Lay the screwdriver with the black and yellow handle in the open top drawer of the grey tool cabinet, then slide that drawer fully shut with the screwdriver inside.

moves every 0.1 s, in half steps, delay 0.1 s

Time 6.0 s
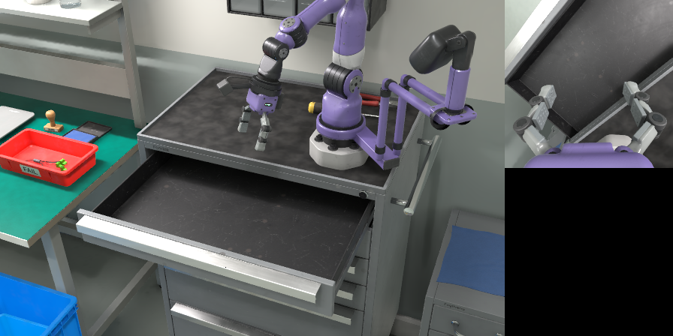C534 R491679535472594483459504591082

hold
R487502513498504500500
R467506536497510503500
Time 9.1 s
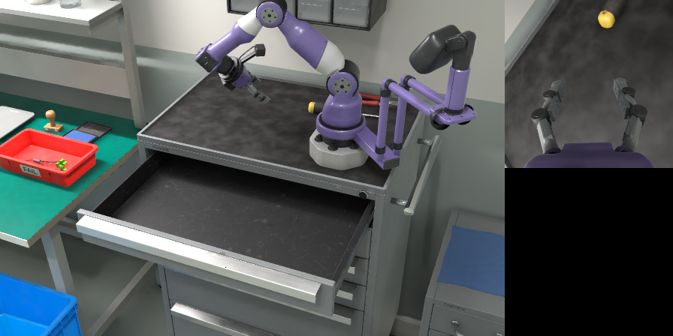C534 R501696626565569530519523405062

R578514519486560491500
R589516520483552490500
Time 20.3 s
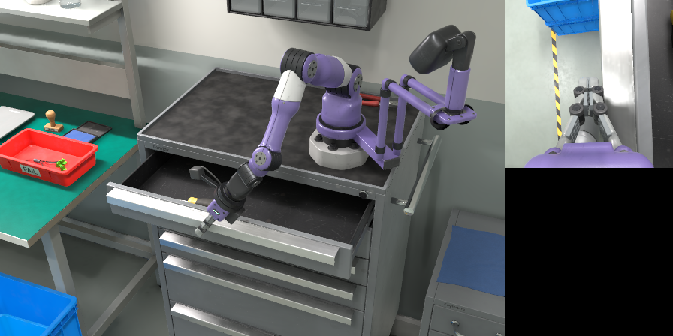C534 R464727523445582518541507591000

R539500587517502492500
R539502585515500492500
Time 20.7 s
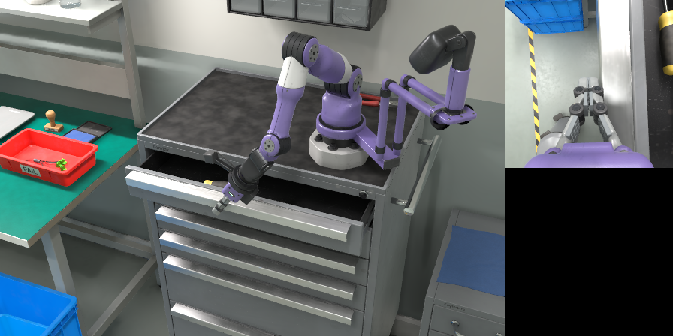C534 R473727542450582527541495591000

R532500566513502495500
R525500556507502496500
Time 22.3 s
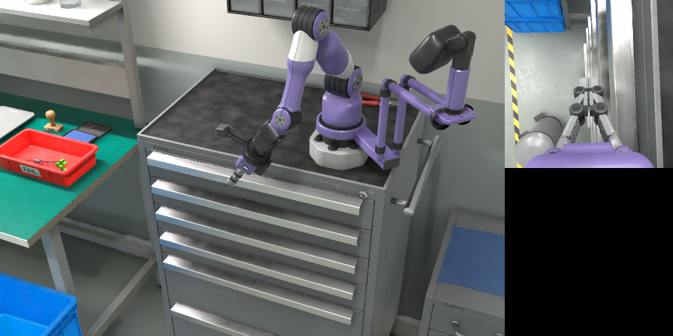C534 R479710551453582534541486590016

R500430482502500500540
R501450485500500500540
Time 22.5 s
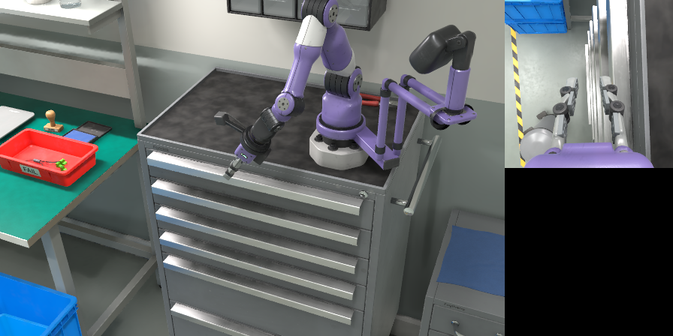C534 R480703549453582534541486590045

R501474494500500500528
hold
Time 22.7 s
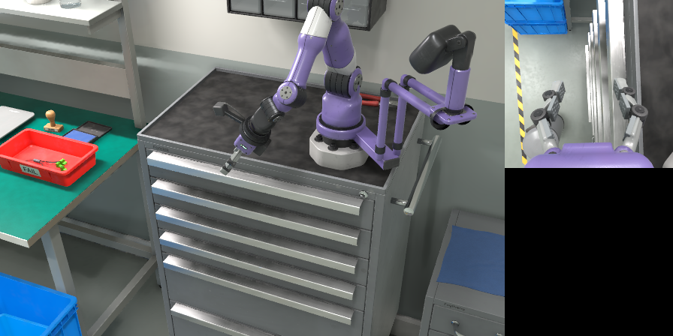C534 R480699548454582534541486590081

hold
hold
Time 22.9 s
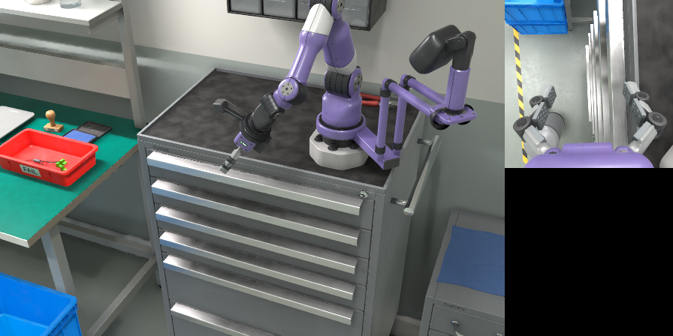C534 R480699548454582534541486590082

hold
hold
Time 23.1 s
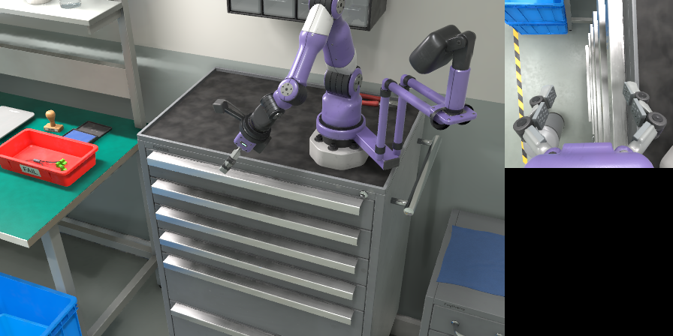C534 R480699548454582534541486590082

hold
hold
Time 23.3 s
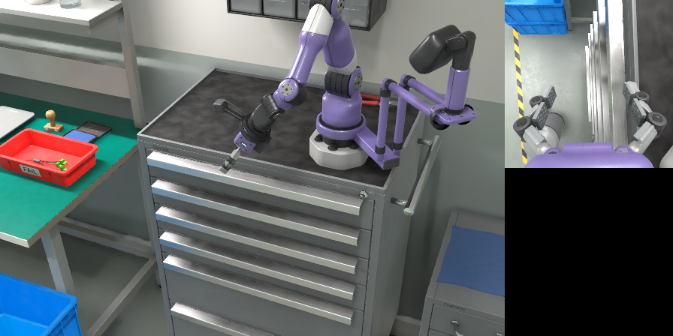C534 R480699548454582534541486590082

hold
hold
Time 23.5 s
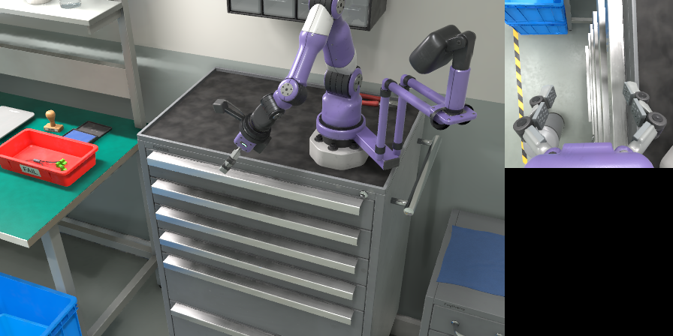C534 R480699548454582534541486590082

hold
hold
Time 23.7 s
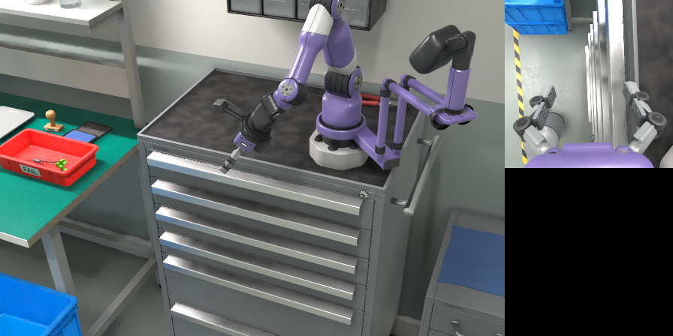C534 R480699548454582534541486590082

done
